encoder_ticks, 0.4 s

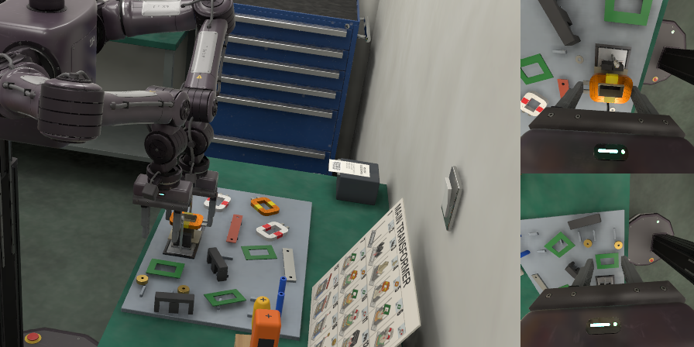R joints 114 51 -119 130 -73 5 76, 362 -192 147, 0 0 -100, -100 -1 0, 51. L joints 103 10 -119 106 -61 5 -86, 388 7 75, 0 0 -100, -100 -1 0, 88. Torso joints 739. Base. Camera 618 -1462 975, -5 89 -46, 99 11 12
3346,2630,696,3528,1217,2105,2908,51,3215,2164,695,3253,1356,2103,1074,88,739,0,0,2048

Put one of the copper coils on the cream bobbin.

3346,2629,696,3529,1217,2105,2908,51,3172,2149,666,3223,1383,2068,1058,79,739,0,0,2048
